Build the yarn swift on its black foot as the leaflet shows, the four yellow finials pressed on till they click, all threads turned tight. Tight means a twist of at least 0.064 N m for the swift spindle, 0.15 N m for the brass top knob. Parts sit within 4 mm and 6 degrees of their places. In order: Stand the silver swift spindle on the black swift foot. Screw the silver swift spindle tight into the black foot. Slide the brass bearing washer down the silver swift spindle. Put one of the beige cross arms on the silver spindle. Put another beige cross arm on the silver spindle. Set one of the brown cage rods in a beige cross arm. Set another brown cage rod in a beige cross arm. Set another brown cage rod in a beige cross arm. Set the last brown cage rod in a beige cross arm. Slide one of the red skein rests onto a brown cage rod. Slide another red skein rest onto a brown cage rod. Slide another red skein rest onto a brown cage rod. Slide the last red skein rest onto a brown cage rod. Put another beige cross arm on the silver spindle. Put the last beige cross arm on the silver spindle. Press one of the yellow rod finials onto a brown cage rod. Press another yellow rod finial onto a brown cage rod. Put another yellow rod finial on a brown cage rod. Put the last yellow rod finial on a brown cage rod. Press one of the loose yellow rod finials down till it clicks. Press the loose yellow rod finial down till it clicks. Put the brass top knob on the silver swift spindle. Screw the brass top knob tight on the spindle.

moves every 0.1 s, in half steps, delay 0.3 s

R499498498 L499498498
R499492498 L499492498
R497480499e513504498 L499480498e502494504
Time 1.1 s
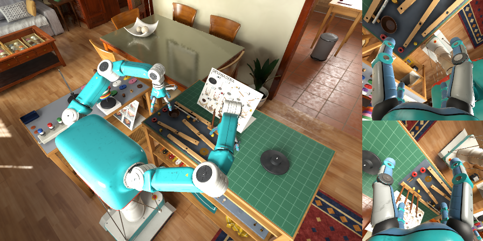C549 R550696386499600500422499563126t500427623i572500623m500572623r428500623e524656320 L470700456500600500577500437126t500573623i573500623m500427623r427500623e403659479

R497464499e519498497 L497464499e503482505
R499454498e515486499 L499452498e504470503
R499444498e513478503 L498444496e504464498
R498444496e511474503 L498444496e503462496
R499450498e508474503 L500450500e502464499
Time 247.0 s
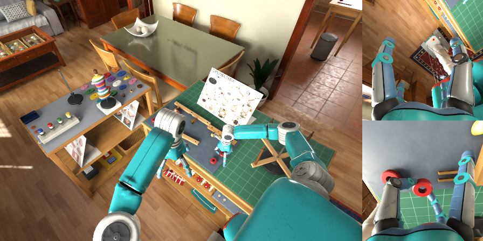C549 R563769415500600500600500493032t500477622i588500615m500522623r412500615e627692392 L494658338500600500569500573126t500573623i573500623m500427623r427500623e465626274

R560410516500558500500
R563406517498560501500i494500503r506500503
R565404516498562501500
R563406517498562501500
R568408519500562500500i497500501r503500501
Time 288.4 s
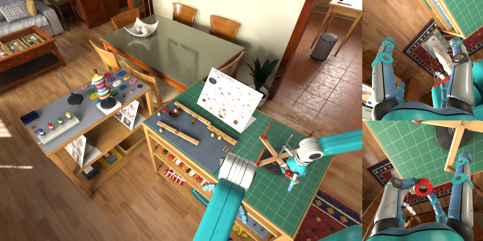C549 R629721357500600500592500460032t500477623i585500617m500523623r416500618e695639346 L533658301500600500567500574126t500573623i573500623m500427623r427500623e506626237

R558486513499542498500
R538514508499528498500
R520518503
hold
R499502498500500500500
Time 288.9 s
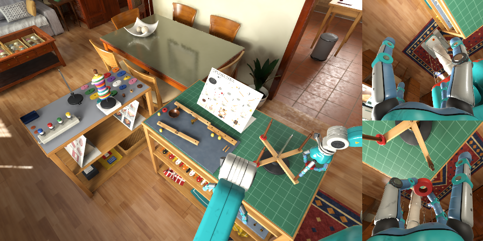C549 R649710361500600500559500419032t500477623i585500617m500523623r416500618e698616328 L533658301500600500567500574126t500573623i573500623m500427623r427500623e506625237

hold
hold
hold
hold
hold
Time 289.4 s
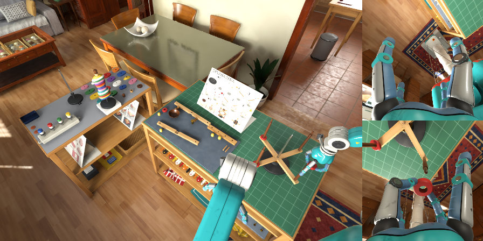C549 R651713361500600500554500416032t500477623i585500617m500523623r416500618e698616328 L533658301500600500567500574126t500573623i573500623m500427623r427500623e506625237

hold
hold
R502506499
hold
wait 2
R505502506
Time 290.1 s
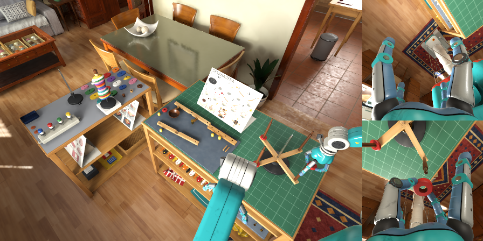C549 R651713361501600500554499416032t500477623i585500617m500523623r416500618e698616328 L533658301500600500567500574126t500573623i573500623m500427623r427500623e506625237

R509502513
R509504518
R509504518
R511502517
R510502515501500497500
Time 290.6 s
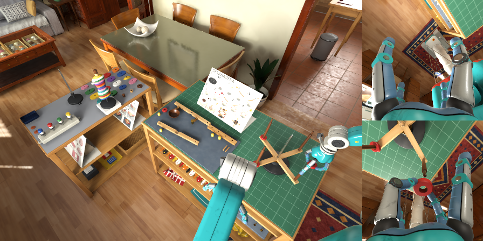C549 R653713364501600500554500416032t500477623i585500617m500523623r416500618e698617328 L533658301500600500567500574126t500573623i573500623m500427623r427500623e506625237

R505508509
R502512504
R500514500
R502518499
R501520497
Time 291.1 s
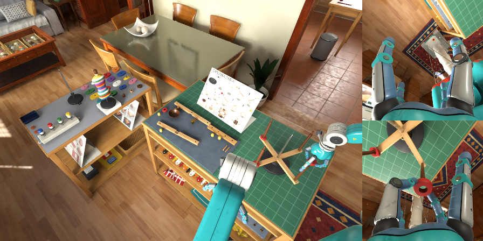C549 R654714367502600500554499416032t500477623i585500617m500523623r416500618e698618330 L533658301500600500567500574126t500573623i573500623m500427623r427500623e506625237

R501522497
R500524500
R500522500
R502518499
R502516499
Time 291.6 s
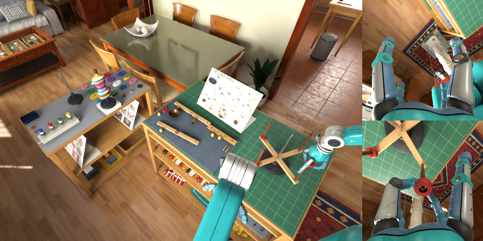C549 R654719367502600500554499416032t500477623i585500617m500523623r416500618e698620332 L533658301500600500567500574126t500573623i573500623m500427623r427500623e506625237

R502524499499500503500
R502534499499500507500
R504528500489500522500
R507516501478500536500
R509512504472500546500
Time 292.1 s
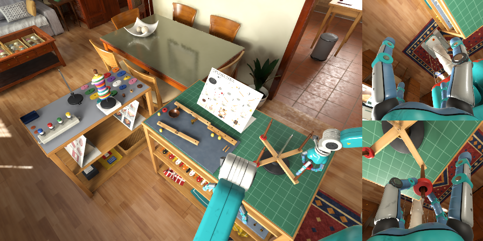C549 R654726367499600499554500416032t500477623i585500617m500523623r416500618e698624336 L533658301500600500567500574126t500573623i573500623m500427623r427500623e506625237

R509512504469500550500
R508514503467498553500
R506514504466498556500
R505510504468500552500
R504508503475500542500
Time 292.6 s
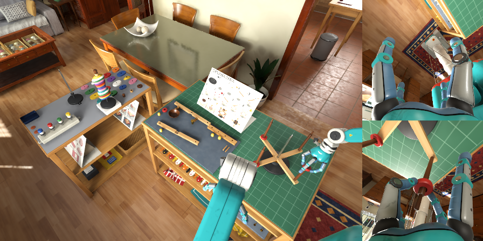C549 R656729368464590477554499416032t500477623i585500618m500523623r416500618e700628336 L533658301500600500567500574126t500573623i573500623m500427623r427500623e505625237

R500506500485500514500
R497504499494500485500
R495504498501498468500
R495508498502498465500
R496518502499498476500
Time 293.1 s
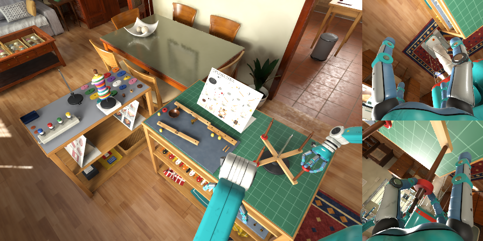C549 R656731368442570458554495416032t500478623i585500618m500522623r416500618e699640344 L533658301500600500567500574126t500573623i573500623m500427623r427500623e506625237

R499530503493498486500
R500548500
R502562499
R502574499
R500578500
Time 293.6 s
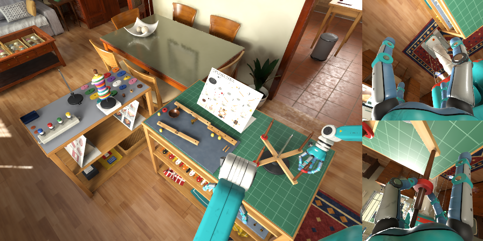C549 R655737369457579455554482417032t500478623i585500618m500522623r416500618e697643346 L533658301500600500567500574126t500573623i573500623m500427623r427500623e506625237

R499574498
R500562500500502500500
R502546499
R502534499
R500520500
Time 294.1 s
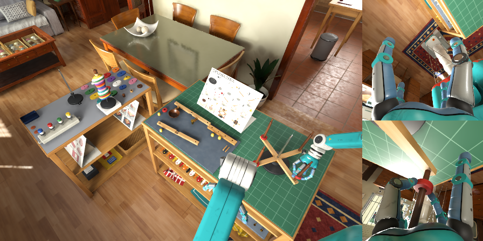C549 R655756369457578455553482417032t500478623i585500618m500523623r416500618e693657351 L533658301500600500567500574126t500573623i573500623m500427623r427500623e506625237

hold
hold
hold
hold
Rt500506498i499500500
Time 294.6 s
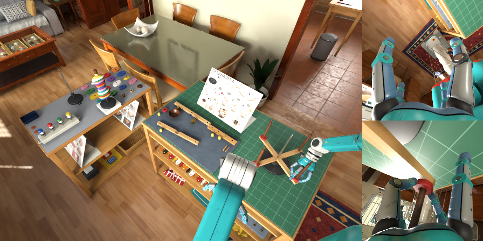C549 R655761369457578455553482417032t500478623i585500618m500523623r416500618e692661352 L533658301500600500567500574126t500573623i573500623m500427623r427500623e506625237

Rt500503499m500495498
Rt500499500i501500500m500501500
Rt500498500m500502500
Rt500497500m500503500
Rt500496500m500504500
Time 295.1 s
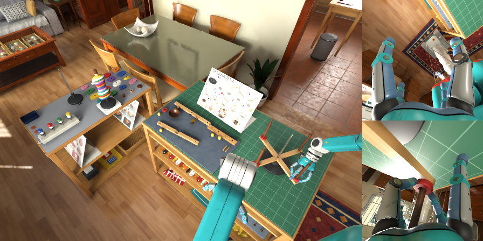C549 R655760369457578456553482417033t500477623i582500620m500523623r416500618e692661352 L533658301500600500567500574126t500573623i573500623m500427623r427500623e506625237

Rt500493500i505500497m500508500r495500497
Rt500494500i508500494r492500494
Ri508500494r494500495
Rt500498500i507500494
R502502499i505500496r496500497
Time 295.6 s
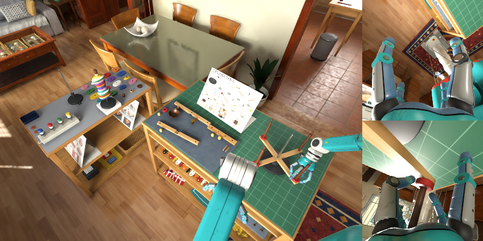C549 R655760369457578456553482417046t500470623i587500616m500529623r414500617e692661352 L533658301500600500567500574126t500573623i573500623m500427623r427500623e506625237

R512494505r491500492
R528482515i502500498r491500493
R529470526r494500495
R517464529
R498452539i503500498
